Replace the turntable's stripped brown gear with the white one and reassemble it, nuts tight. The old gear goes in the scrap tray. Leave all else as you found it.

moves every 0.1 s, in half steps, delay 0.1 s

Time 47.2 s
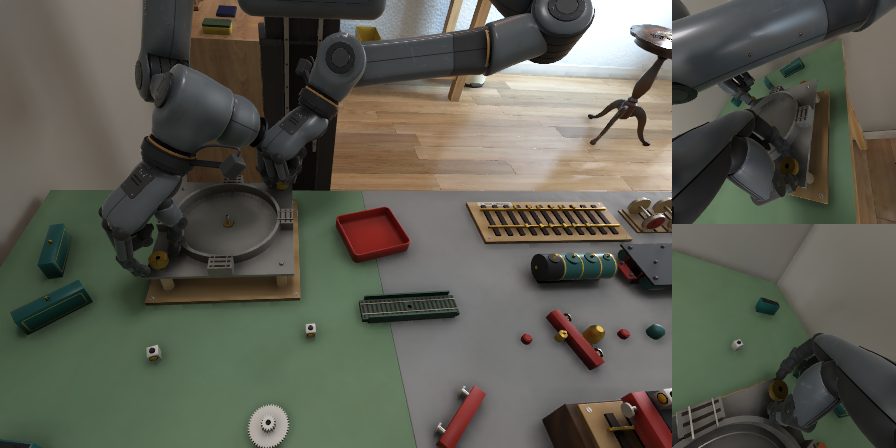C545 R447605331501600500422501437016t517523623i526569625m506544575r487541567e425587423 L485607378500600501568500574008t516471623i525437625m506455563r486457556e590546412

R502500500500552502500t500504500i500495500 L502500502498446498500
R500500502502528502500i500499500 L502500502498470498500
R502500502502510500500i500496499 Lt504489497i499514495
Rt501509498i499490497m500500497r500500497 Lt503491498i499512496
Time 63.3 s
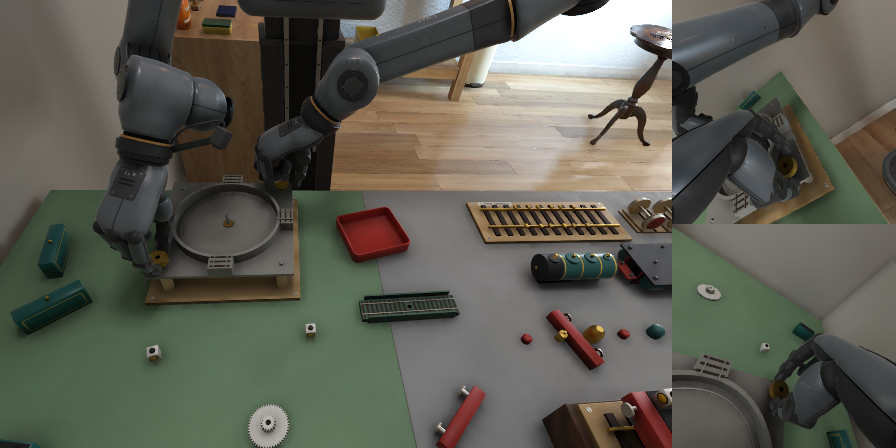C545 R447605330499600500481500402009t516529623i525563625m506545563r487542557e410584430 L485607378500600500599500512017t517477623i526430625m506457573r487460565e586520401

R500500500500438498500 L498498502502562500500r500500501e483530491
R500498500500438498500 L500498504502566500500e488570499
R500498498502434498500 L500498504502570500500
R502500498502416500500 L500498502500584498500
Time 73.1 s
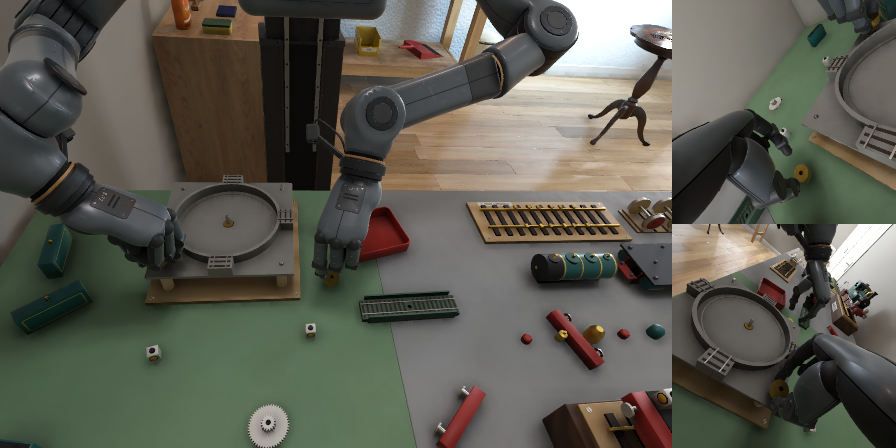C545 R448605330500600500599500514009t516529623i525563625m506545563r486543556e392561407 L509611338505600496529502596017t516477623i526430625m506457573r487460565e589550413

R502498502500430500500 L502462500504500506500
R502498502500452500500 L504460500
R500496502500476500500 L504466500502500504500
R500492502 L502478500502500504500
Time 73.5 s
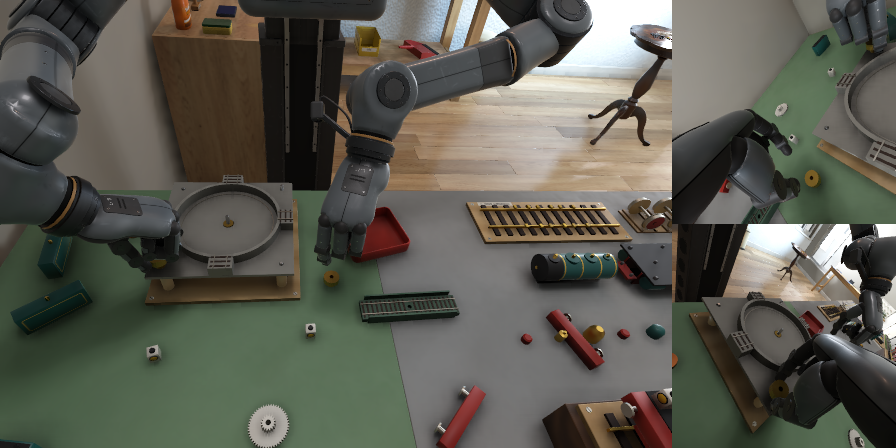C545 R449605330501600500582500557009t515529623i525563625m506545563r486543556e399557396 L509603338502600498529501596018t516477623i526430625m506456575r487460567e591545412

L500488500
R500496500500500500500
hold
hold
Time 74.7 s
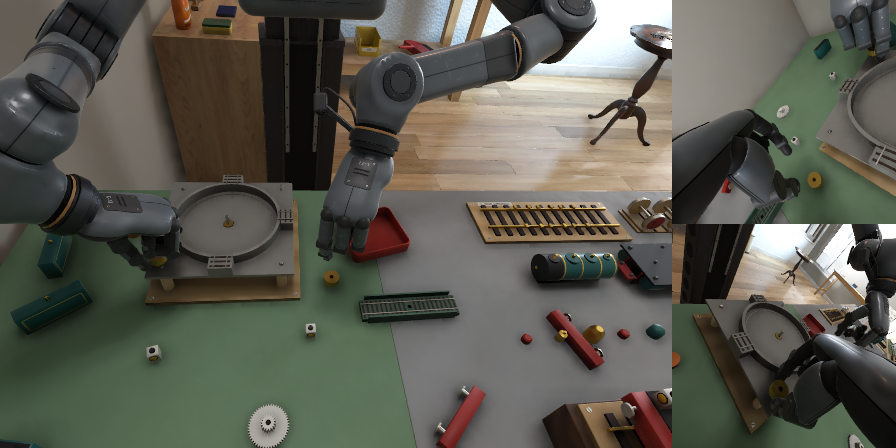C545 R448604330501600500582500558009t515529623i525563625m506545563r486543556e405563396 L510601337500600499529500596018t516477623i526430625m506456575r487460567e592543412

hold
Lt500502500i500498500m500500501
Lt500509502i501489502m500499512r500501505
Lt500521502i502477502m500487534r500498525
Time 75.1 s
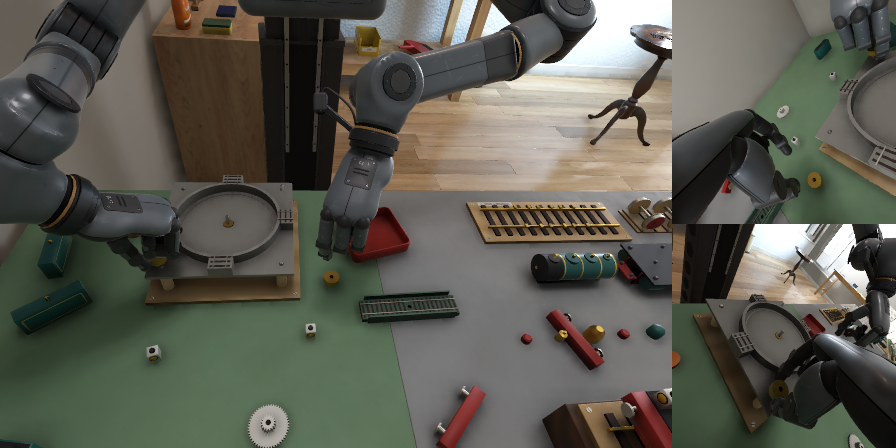C545 R448604330500600500582500558009t515529623i525563625m506545563r486543556e405563396 L510601337500600499529500596019t516478623i526429625m506456575r487460567e592543412

Lt500529499i503473499m500456546r499472549
Lt501527497i502476496m500442536r496445549
Lm500457516r495437527
Lm500476501r497462506
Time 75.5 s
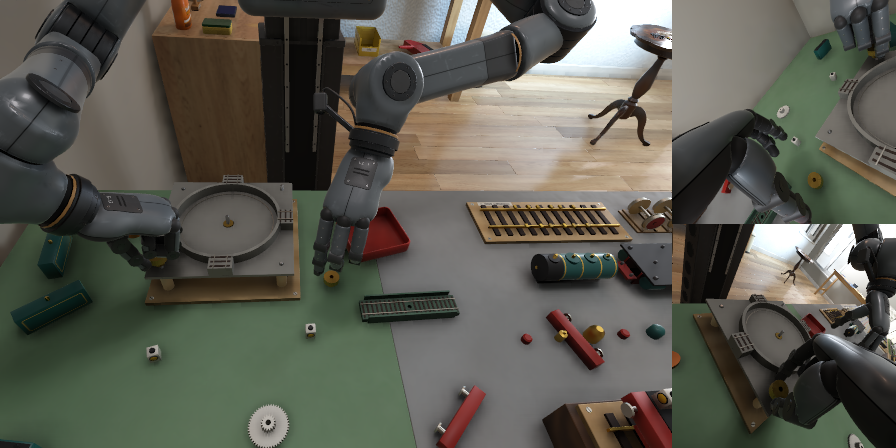C545 R448604330500600500582500558009t515529623i525563625m506545563r486543556e405563396 L510601337500600499529500596088t517509623i529398625m506410625r485424622e592543412

Lm500489499r498481498
hold
Rt505513497
hold
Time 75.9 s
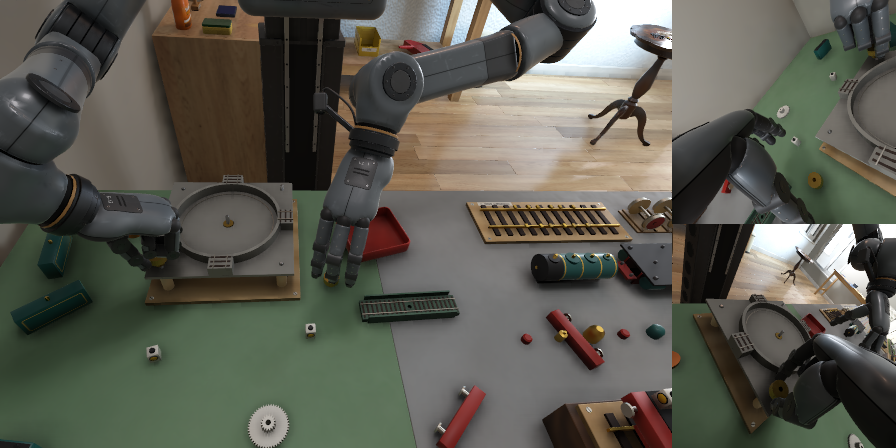C545 R448604330500600500582500558009t515529623i525563625m506545563r486543556e405563396 L510601337500600499529500596096t517513622i529394623m506393624r482394622e592543412

hold
hold
hold
hold
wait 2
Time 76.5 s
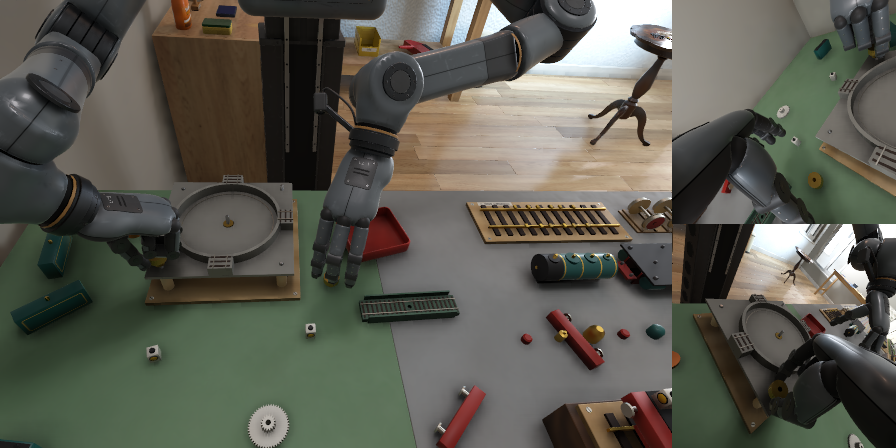C545 R448604330500600500582500558009t517528623i525563624m506545563r486543556e405563396 L510601337500600499529500596096t517513622i529394623m506393624r482394622e592543412

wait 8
Re516512501
Re530524504
R502500502t502514496e536528503
Re530520502
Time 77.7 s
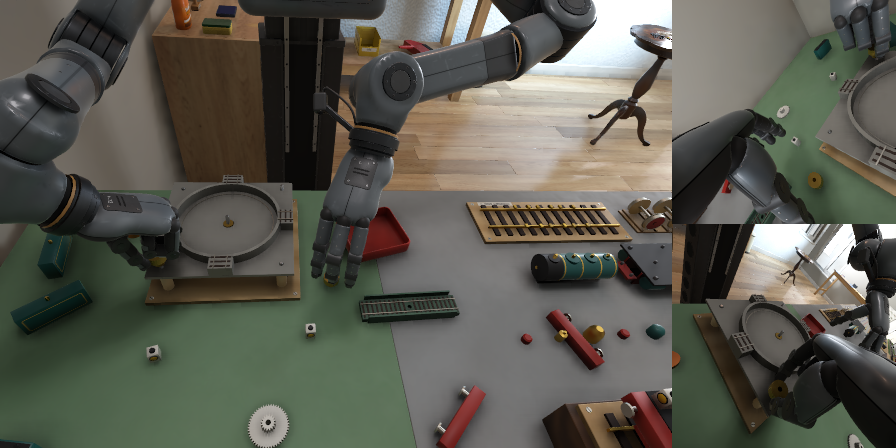C545 R448604330501600500582500558009t517528623i525563624m506545563r486543556e408565397 L509601337500600499529500596096t517513622i529394623m506393624r482394622e592543412

hold
hold
hold
R500500500
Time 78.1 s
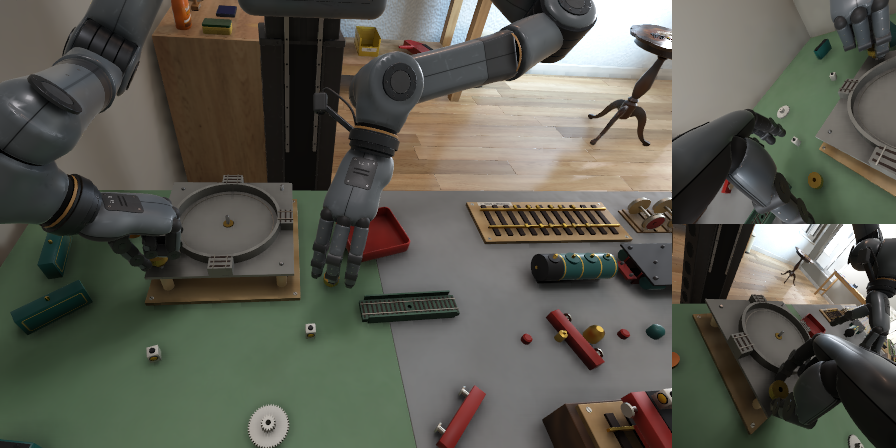C545 R448604330501600500582500558009t515528623i525563624m506545563r486543556e412568397 L509601337500600499529500596096t517513622i529394623m506393624r482394622e592543412

hold
hold
R500490500 L500494500t500494502i500503501m500502500r500501500
R498480500e490492495 L498488502t500487502i499511501m500507500r501506499
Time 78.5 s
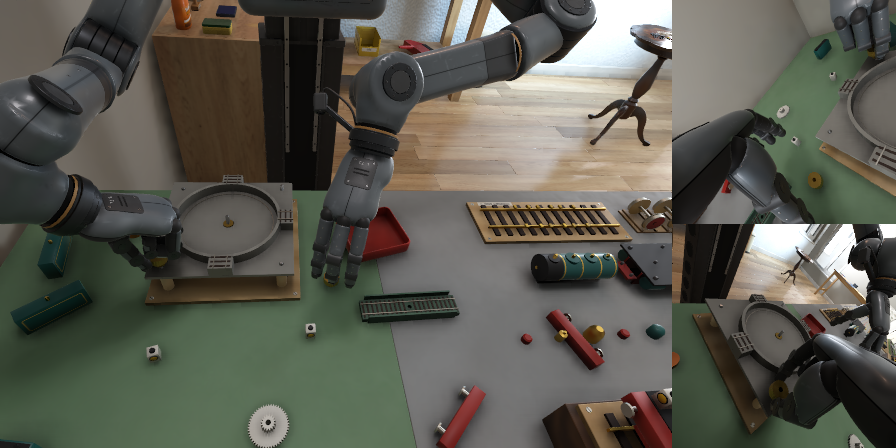C545 R449604330500600500582500558009t515528623i525563624m506545563r486543556e412568397 L509601337500600499529500596096t517513622i529394623m506393624r482394622e592543412

R500468500e479482491 L489480511498496502500t500483501i498516501m500512500r501511499
R500462500e473476492 L477478522496492502500i499513500m500512500r501511500
R492464503500510500500e466478500 L458480535496490502500t500491499i499511500m500512500r501512500
R484474505500524500500t505513497e457484513 L443486546494488500500t500489500i499512500m500512500r501512500
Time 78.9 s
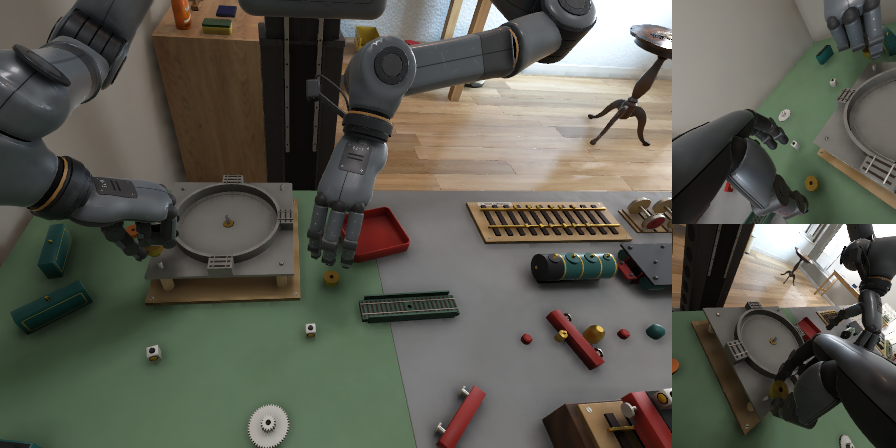C545 R448597330500600499582500557009t515529623i525563624m506545563r486543556e408565396 L506597340499600498526502597071t517496623i527410625m506406624r483405621e592543412

R482484507500540500500e440484530 L426490559492484501500t500486500i499512500m500512500r501511500
R480490507500556500500e437490545 L417494568490480503500t500486500i499512500m500512500r501512500
R473492510500568500500e444506562 L411496572490478503500i500505500m500512500r501512500
R467494514500576498500 L409500575490478501500t500498500i500505500m500505500r501506500
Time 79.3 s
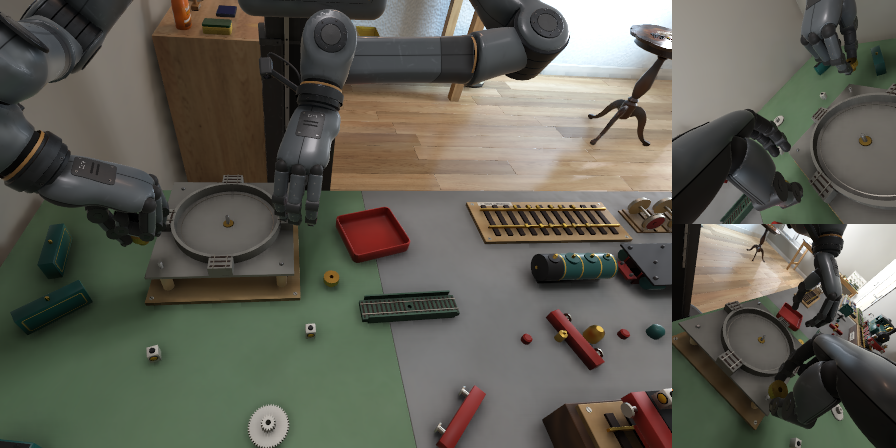C545 R444594331499600500597501526009t517528623i525563624m506545563r486543556e396562402 L490595353498600491513509599042t517481623i526425625m506421624r484420621e584550409

R463496515500578498500 L411502574490480501500t500499500m500505500r500505500
R463496515500578500500 L415504570490480501500t500501500m500501500r500503500e403534487
R463498515500580500500 L424508561492482499500t500494499i500504499m500502499e407526492
R463502515500580500500 L436510553492486499500t500501500i500501500m500501500e418522500
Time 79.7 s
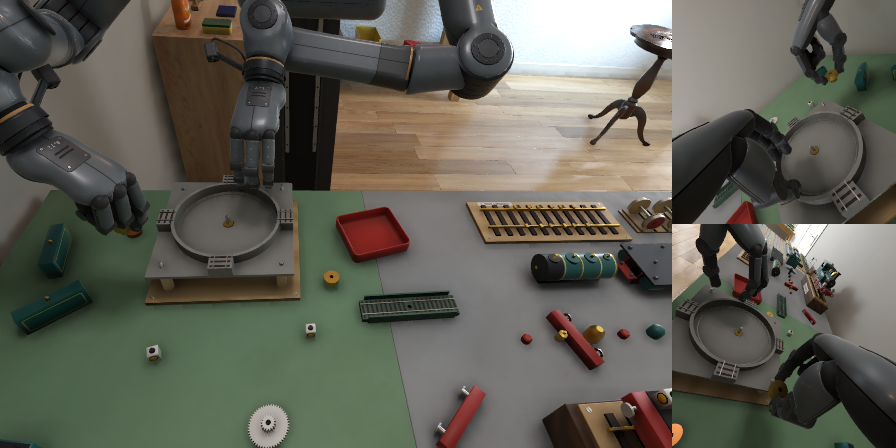C545 R436593334499600500595501468009t517528623i525563624m506545563r486543556e388566419 L471595368500599484497516599036t517480623i526428625m506426624r485427621e564559406

R463504515500578500500e501526574 L453518539494490500500t500495500i500503500m500502500e438518504
R467504514500576500500t502514496e511528565 L468524526496492500500t500501501i500498501m500501501
R473506510500572500500e516526553 L485524513i500498500
R480510507500562502500e521524539 L496522504500498500500
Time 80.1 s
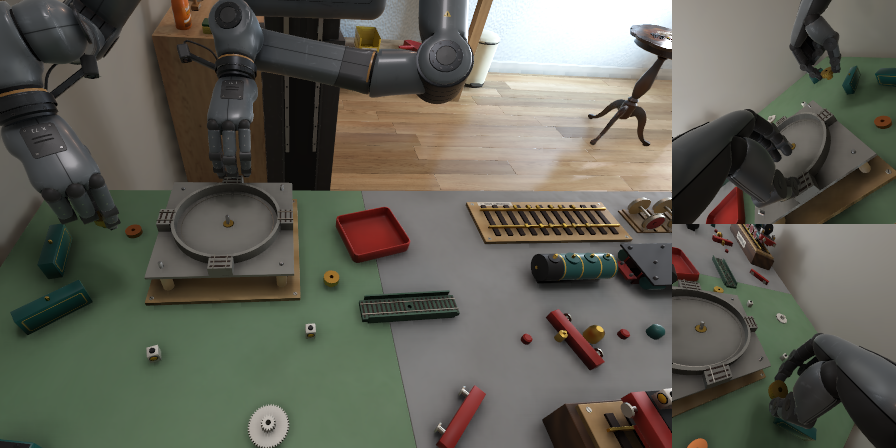C545 R428594337500600500561500421009t516528623i525563624m506545563r486543556e387571435 L462599376502598479490521597032t517477624i526430625m506428625r485428621e550563406

R484516507500548502500e520520529 L502518500
R488522505500532500500 L500512500
R490546505500516500500 L500506500
R496568502
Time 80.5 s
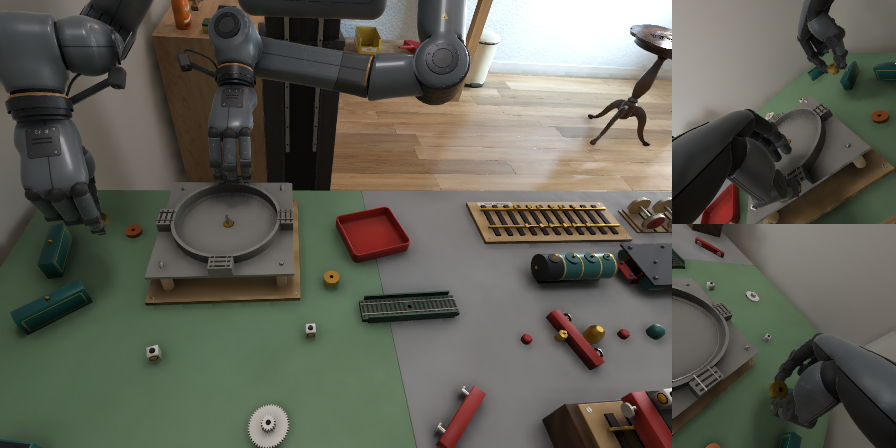C545 R425598338500600500533500405009t515528623i525563624m506545563r486543556e391575442 L462602376502598480489520597033t517478624i526428625m506428625r485428621e549564407

R498580502
R500576500
R500560500
R500540502
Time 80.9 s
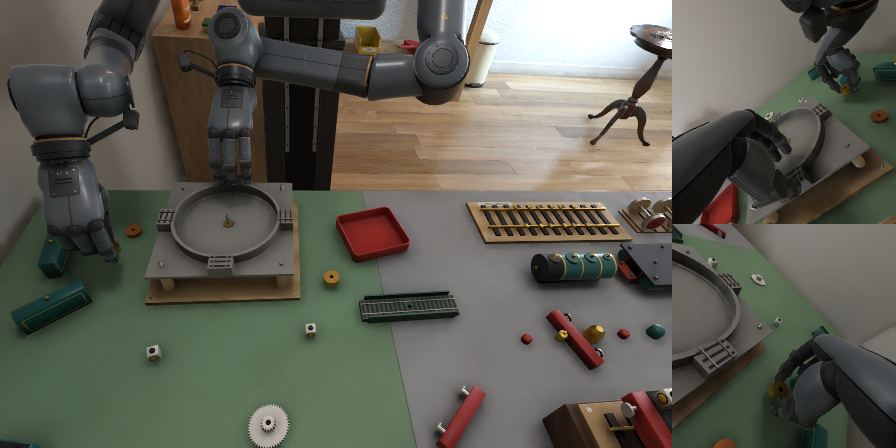C545 R424614338500600500532500405009t515528623i525563624m506545563r486543556e394577446 L462602376502598480490520597033t517478624i526428625m506428625r485428621e549564407

R498524502
R500516502t503510498i499489496
R500508500t501503499i500496499
Rt500499500i500501500
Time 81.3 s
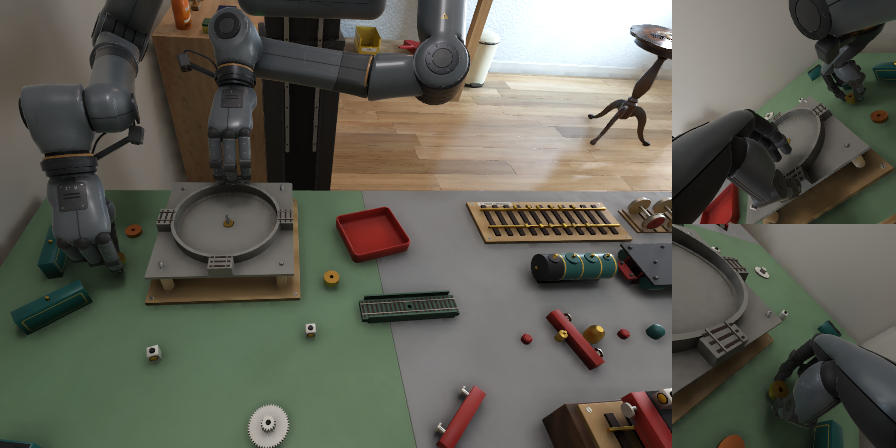C545 R424619339500600500532500405009t515528623i525563624m506545563r486543556e395578448 L462602376502598480490520597033t517478624i526428625m506428625r485428621e549564407

Rt500499500
Rt500499500i500502500
Rt500498500i500502500
Rt500496500i500504500
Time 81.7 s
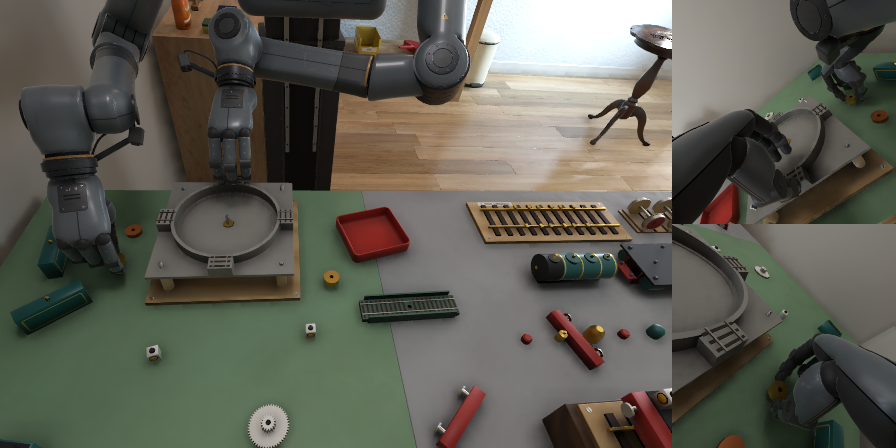C545 R424619338500600500532500405013t515526623i525565625m506545563r486543556e395578448 L462602376502598480490520597033t517478624i526428625m506428625r485428621e549564407

hold
Rt501498500i500503500m500499504r500499503
Rm500500506r500497506
Ri500501500m500500506r500497506
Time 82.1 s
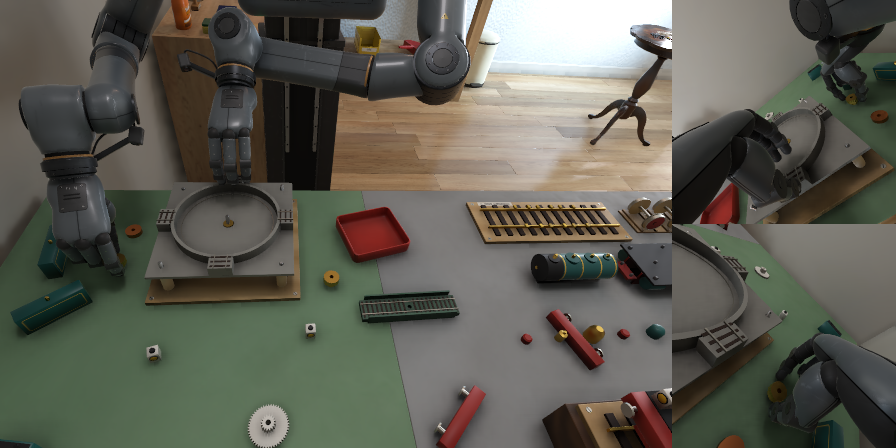C545 R424619338500600500532500405017t516523623i526569625m506544565r486543558e395578448 L462602376502598480490520597033t517478624i526428625m506428625r485428621e549564407

Rt501500500i500501500m500500506r500498506
Rm500500505r500500505
R500498500m500499504
R502494500
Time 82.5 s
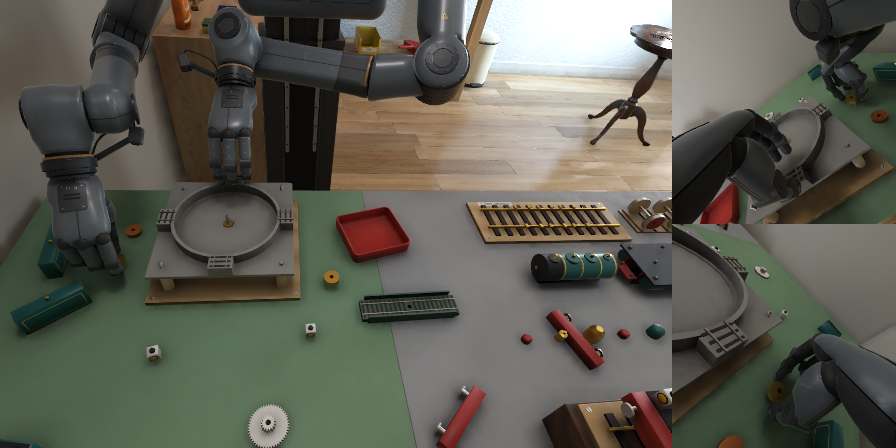C545 R424619338500600500532500405018t517523623i526570625m506544573r487540565e395578448 L462602376502598480490520597033t517478624i526428625m506428625r485428621e549564407

R502484500m500500502r500500501
R500470500m500500501
R500452500
R502438500
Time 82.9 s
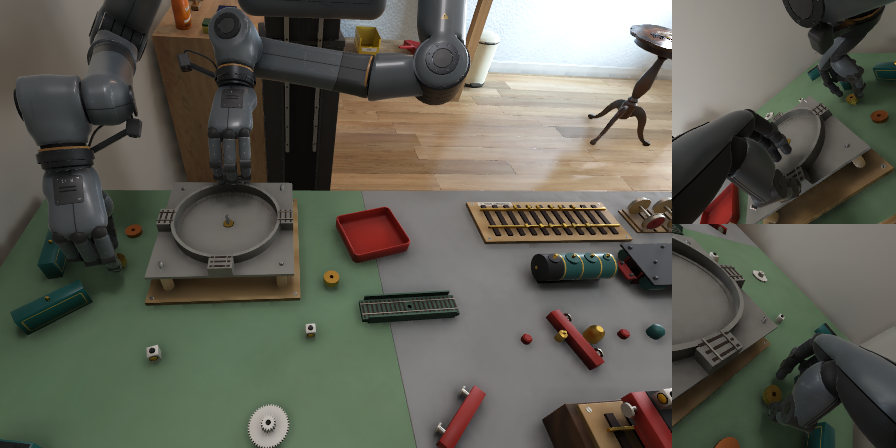C545 R424615338500600500532500405018t517523623i526570625m506544575r487540567e395578447 L462602376502598480490520597033t517478624i526428625m506428625r485428621e549564407

R502426500
R502422500
R500448500
hold
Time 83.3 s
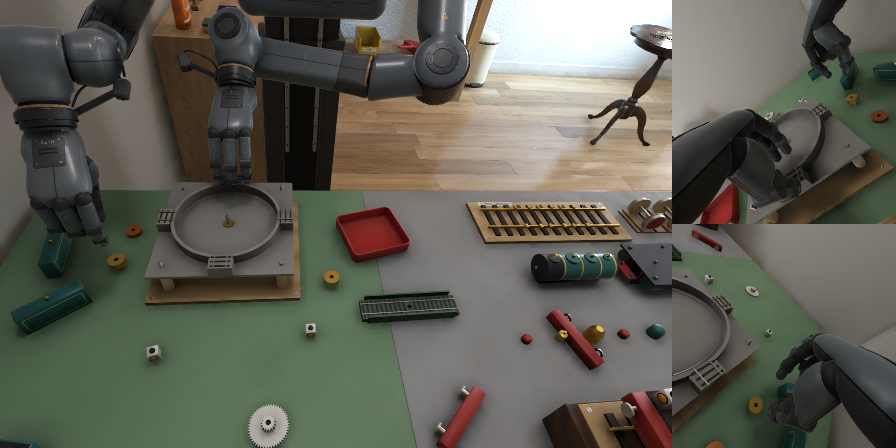C545 R424599338500600500532500405018t517523623i526570625m506544575r487540567e392576444 L462602376502598480490520597033t517478624i526428625m506428625r485428621e549564407

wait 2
R500500500
L500502500t500496500i500502500m500503500r500503500
L500516500t500494500i500504500m500506500r500505500
L502530500i500504500r500505500
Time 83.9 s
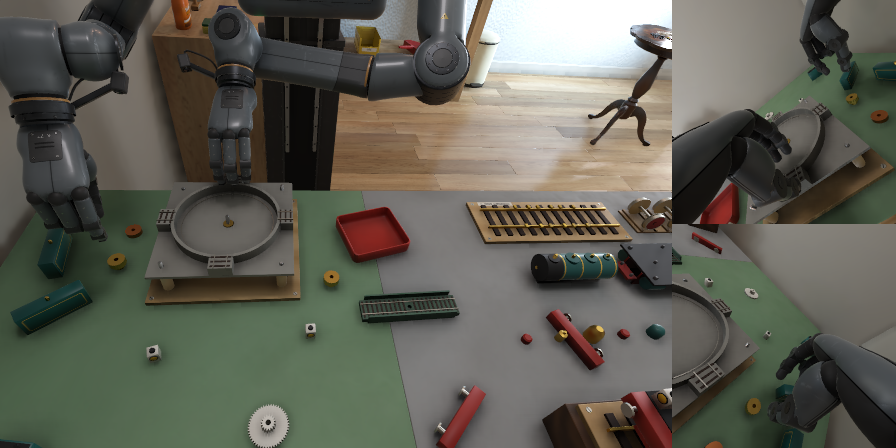C545 R424599338500600500532500405018t517523623i526570625m506544575r487540567e391575443 L462603376502598480490520597031t517476624i526429625m506429625r485429621e549564407

L502532500t500495500i500504500m500506500r500505500
L502530498t500500499i500504500m500506500r500505500
L502516496i500504500m500506499r500502500
Li500504500m500501499r500501500
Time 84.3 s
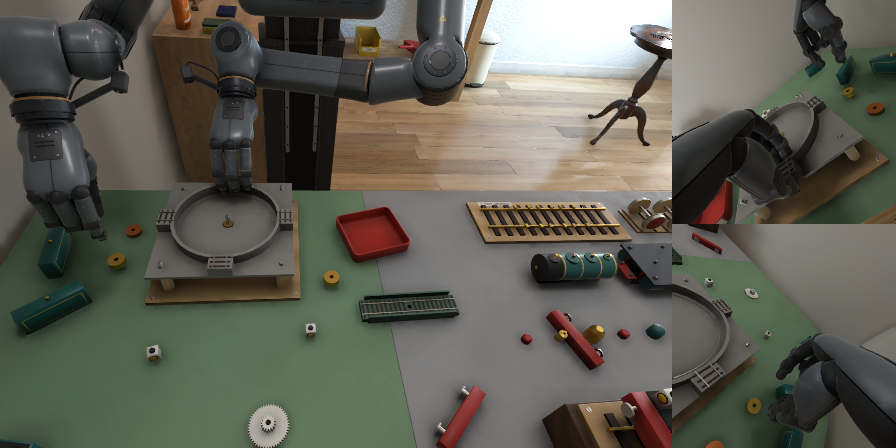C545 R424599339500600500532500405018t517523623i526570625m506544575r487540567e391575443 L462608376502598479490521597025t516476624i525434625m506436625r486433621e549566408

L502506500i500504500
Lt501499500i500505500m500499500
Li500501500
Lt502484497i499507498m500504499r500504499
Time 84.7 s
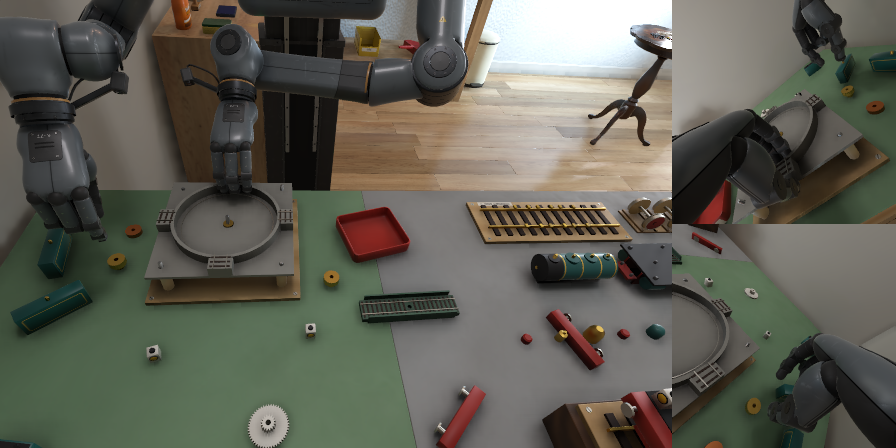C545 R424599339500600500532500405018t517523623i526570625m506544575r487540567e391575443 L462609376502598480490520597024t516478623i525437625m506436624r486432621e549566408

Lt503469490i499515494m500509497r500505498
Lt505459483i498521491m500511495r501507498
hold
L502500500498500500500t505460483i498522490m500512495
L502498500492500501500
L500496500488500499500i498523490
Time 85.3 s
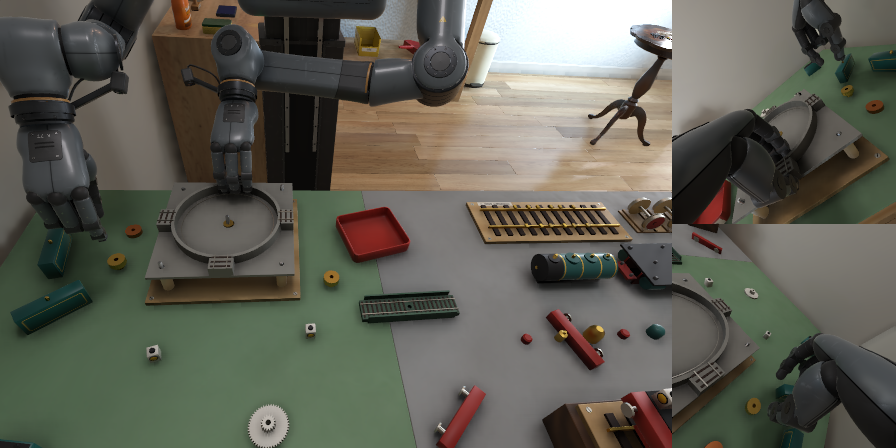C545 R424599338500600500532500405018t517523623i526570625m506544575r487540567e391575443 L462609376502598479490521597020t516474623i525438625m506438624r486433621e549566409

L500490500488500499500
L500480500490498499500
L502472500
L502462498e499488490
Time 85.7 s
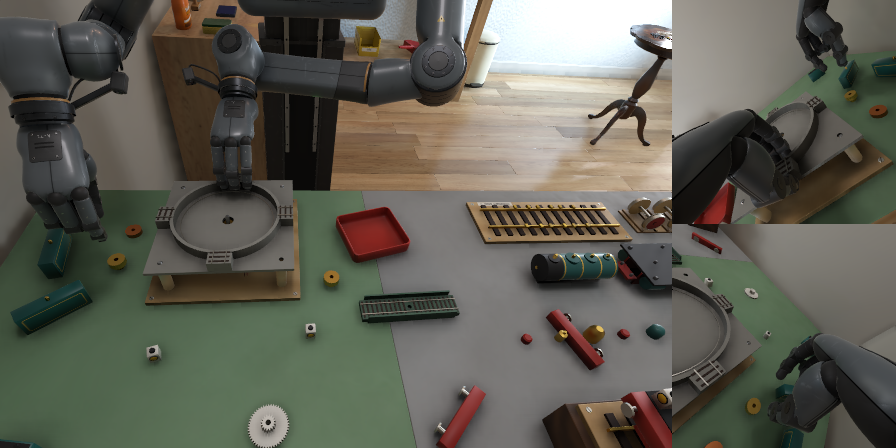C545 R424599338500600500532500405018t517523623i526570625m506544575r487540567e391575443 L462607377503596473490527596020t516475623i525438625m506438625r486432621e549566408

L500448500e499484486
R504500502t500502500i500498500 L502438500e499484486
R512498505500502500500t501504500i500497500 L514448499
R527494510500506500500t502516496i499485496m500500498r500500498 L534466496
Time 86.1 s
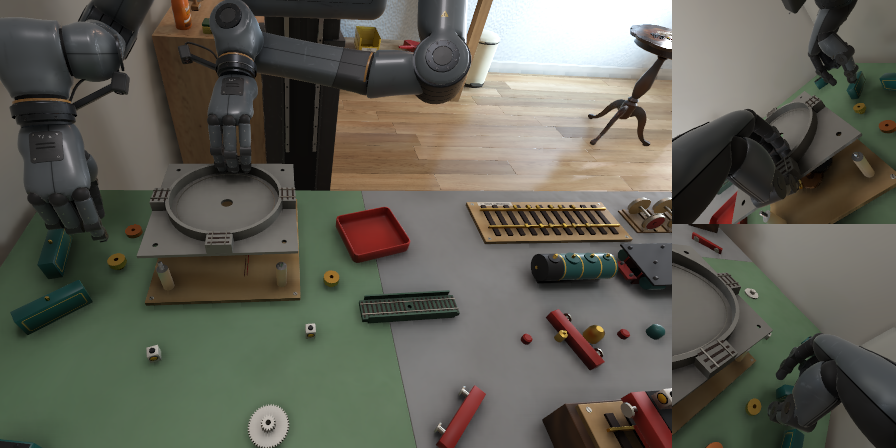C545 R425599339500600500532500405016t517524623i526569625m506544575r487540567e391575443 L462596376502596473490527596020t516474623i525438625m506438625r486433621e549563406

R547494517500506500500t500502500i500497500m500499500r500500501 L559482490500500500500
R566492523500506500500t500511497i499489497m500500499r500500499 L579490486
R578492529500510500500t499494502i501506502m500500501r500500501 L599494483e599480511
R589494534500514502500 L611496480e614470520
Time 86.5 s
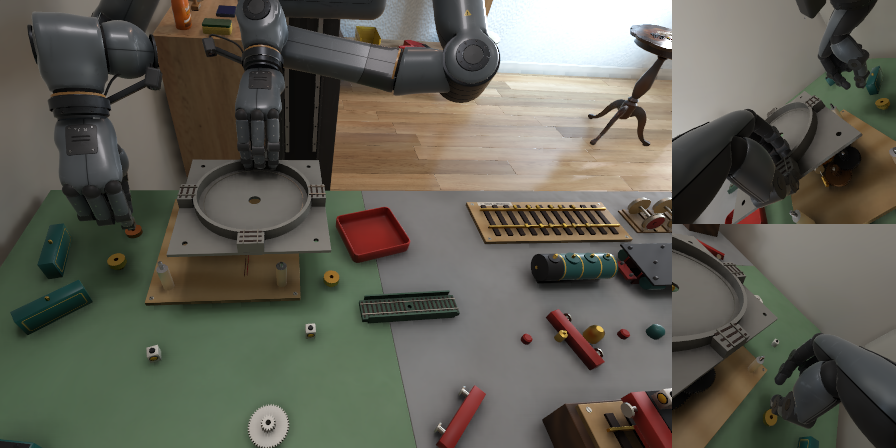C545 R435597342500600500527500404001t517533622i525559623m506544574r487540566e394577444 L476593374502597474490526596020t516474623i525438625m506438625r486433621e560562407

R593494534500514502500 L619498478e619464534
R591496534500514500500i500502501 L623500477e620460548
R580500532502510500500 L625500477e616450558
R568504527502508500500 L625500477e607442567
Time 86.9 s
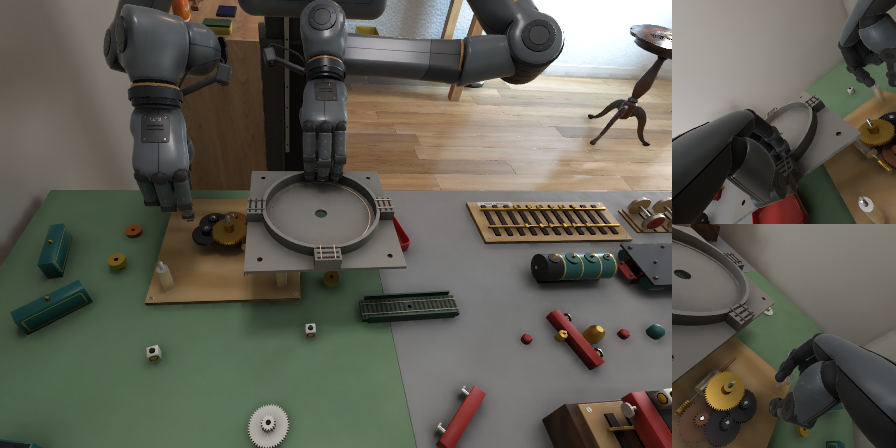C545 R455596350499600500516500401011t517527624i525566625m506544575r487540567e402582442 L502593369502597474490526596020t516474623i525438625m506438625r486433621e586554414

R552512520500506500500 L623502477e598436575
R535520514500506500500 L623502477e584432582
R517526507 L625502477500500498500e572426585
R504528504 L625502477e556426582
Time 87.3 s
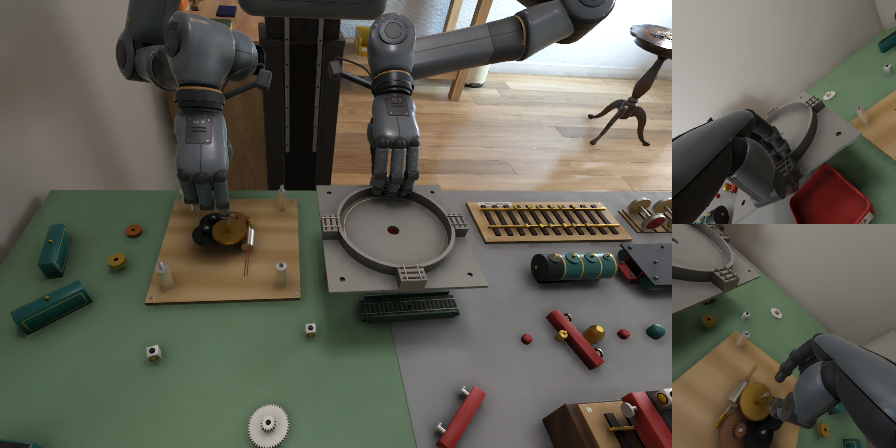C545 R465599353499600500511500401011t517527624i525565625m506544575r487540567e408585441 L529594364502597475490526596020t516474623i525438625m506438625r486433621e607541430

R498526502 L621504478e541428575
R498518500 L615502478
R498510500 L601502481
L587502486
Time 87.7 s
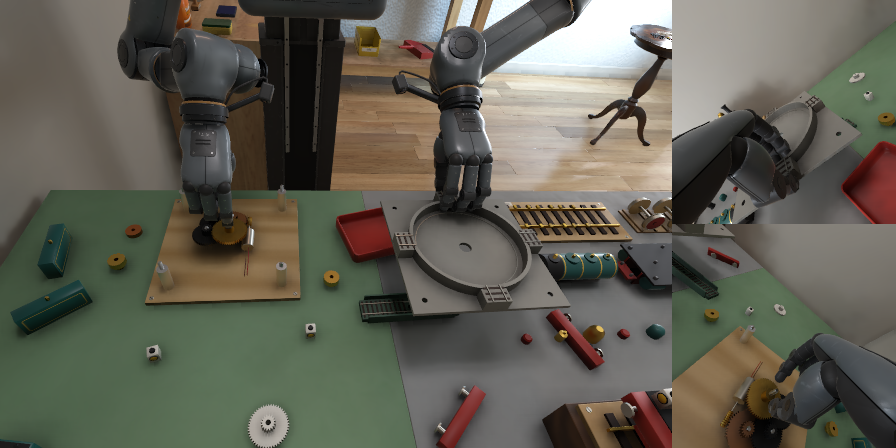C545 R465604353499600500511500401011t517527624i525565625m506544575r487540567e408585443 L554595359502597475490525596020t516474623i525438625m506438625r486433621e617525446

L565500487500498498500
L543500491
L520498497
hold
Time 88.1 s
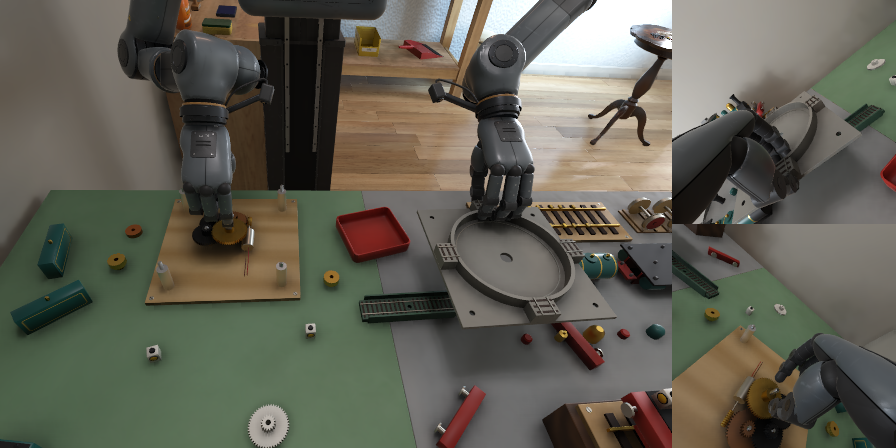C545 R465604353499600500512500401011t517527624i525565625m506544575r487540567e408585443 L567596356503597476489524596020t516474623i525438625m506438625r486433621e619519453

hold
L498498500498500500500
hold
R500502500 L500498500
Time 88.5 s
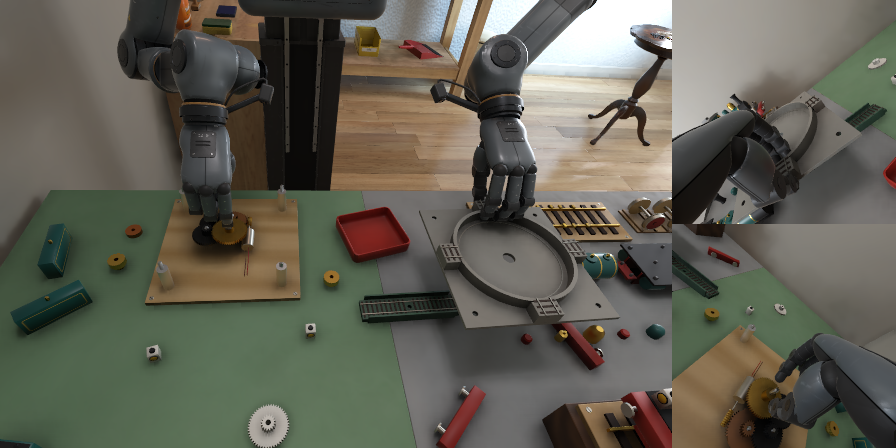C545 R465604353499600500512500401011t517527624i525565625m506544575r487540567e408585443 L567596356502597476489524596020t516474623i525438625m506438625r486433621e619518453

R500514502
R500528502500500498500t500504500i500496500
R500528502t500506500i499494500
R500520500i499494500
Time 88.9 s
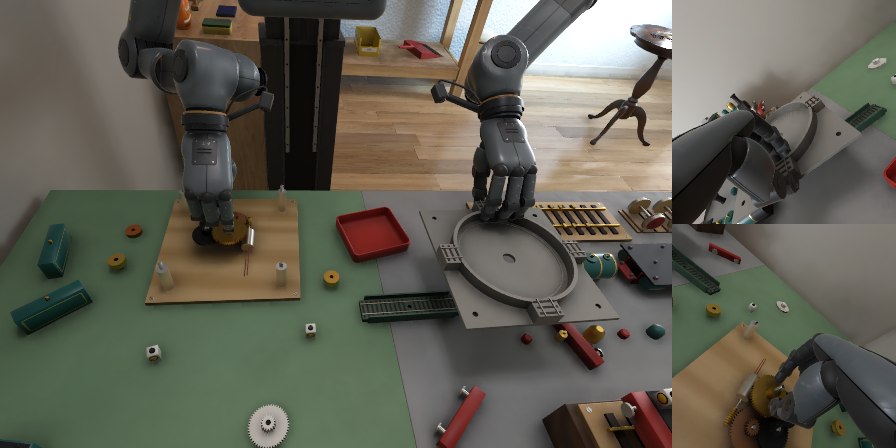C545 R465608353500600501511501401009t517529624i525564625m506544575r487540567e407585445 L567596356502597476489524596020t516474623i525438625m506438625r486433621e619519453

R500512500t500505500i499494500
Rt500504500i500498500
Rt501503499i500495498
Rt501507498i499492497m500500498r500500498
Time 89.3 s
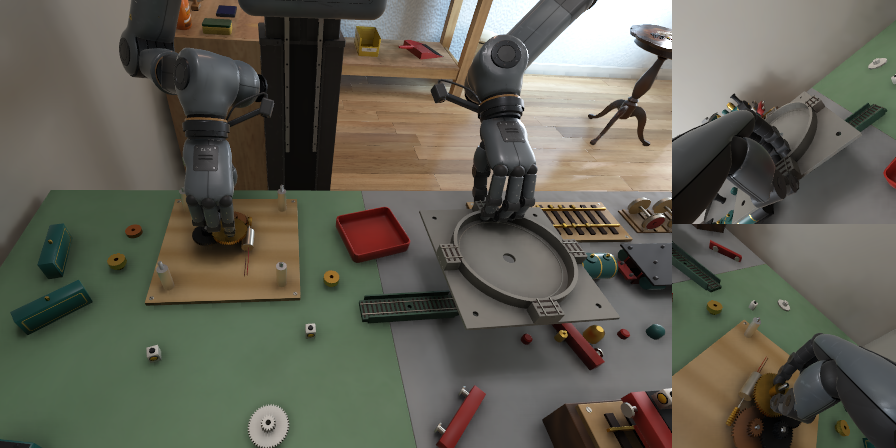C545 R465610353500600500511500401003t516532624i525560626m506544575r487540567e407585446 L567596356503597476489524596020t516474623i525438625m506438625r486433621e619518453

Rt501510496i499488495m500500497r500500497
Ri499489496
Rt502510497i499488496m500500497r500500497
R498498502m500500497r500500497
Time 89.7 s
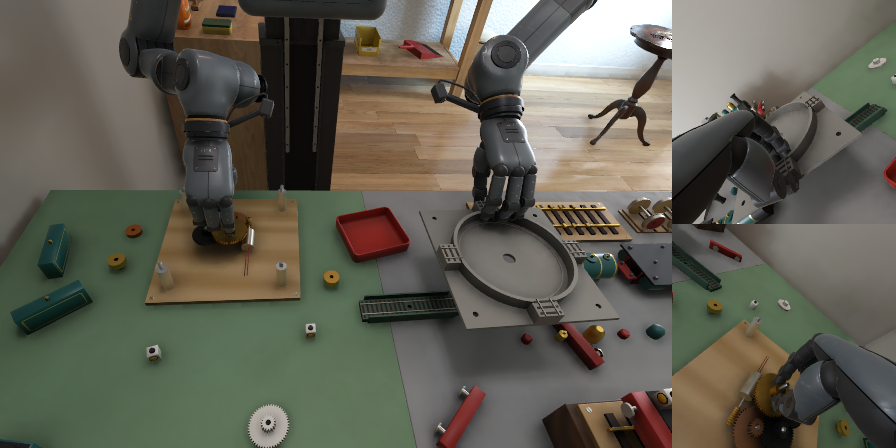C545 R465610353500600500512500401001t516533623i525558625m506544572r487540564e407585446 L567596356502597476489524596020t516474623i525438625m506438625r486433621e619519453

R498486502m500500497
R500468502m500500497r500500497
R500446500
R500434498m500500497r500500497
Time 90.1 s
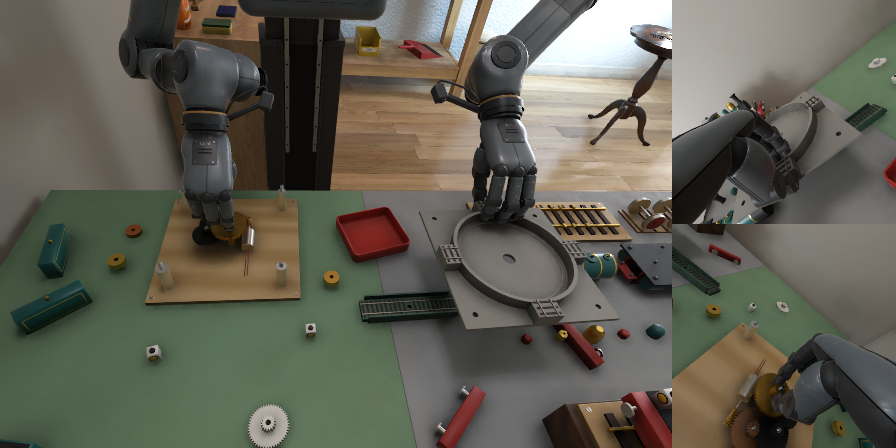C545 R465606353500600500511500401001t516534623i525559625m506544568r487540560e408585445 L567596356502597476489524596020t516474623i525438625m506438625r486433621e619519453

R497446490500494500500
R494466476500490500500m500500497r500501498
R491482461500484500500
R488490447500480500500
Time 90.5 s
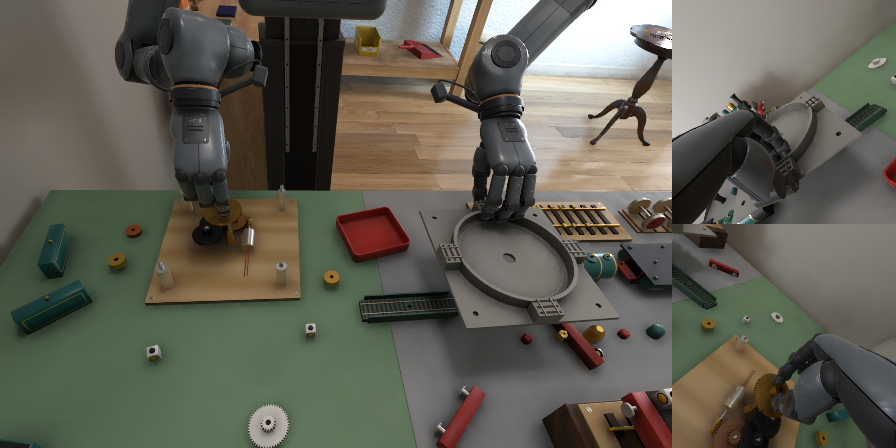C545 R464596350500600500517500401001t516533623i524558625m506544565r487541558e408585439 L567596356502597476489524596020t516474623i525438625m506438625r486433621e619519453

R486498441500478500500m500501499r500501499
R486502443498478500500
R487510455498482498500
R490518471500488498500
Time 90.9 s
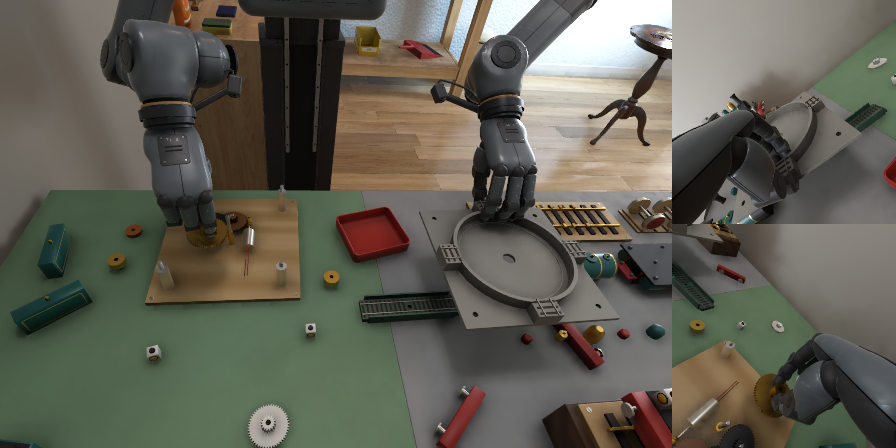C545 R462597338499600500533500406002t516533623i524558625m506545564r487542557e406583430 L567596356503597476489524596020t516474623i525438625m506438625r486433621e619519453

R495538486500494500500
R498556498
R500566502
R500562502
